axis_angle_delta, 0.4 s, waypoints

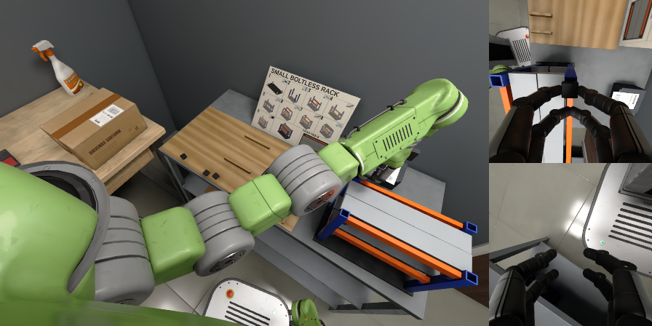R 158 -221 516, -1 -21 -98, -31 93 -19, 40, tips 18 -28 147, 18 28 147, -18 28 147, -18 -28 147. L 536 -212 1105, 1 0 -100, 98 -20 1, 18, tips 18 16 146, 18 -19 146, -18 -5 145, -18 5 145. Base. Head 20 55. Camera 100 22 1628, 54 20 -82, 34 -94 0

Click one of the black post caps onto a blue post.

right position: 0.0 0.0 0.0; gripper: 4.0; thumb: 0.0 0.0 0.1; index: 0.0 0.0 0.0; middle: 0.0 0.0 0.0; ring: 0.0 0.0 0.0
left position: 0.1 0.0 -1.0; rotation: -0.87 -0.44 0.21 0.3; gripper: 0.3; thumb: 0.0 -2.6 -1.4; index: 0.0 4.0 -2.3; middle: 0.0 3.5 -2.4; ring: 0.0 -3.5 -2.4
base: 0.0 0.0 0.0
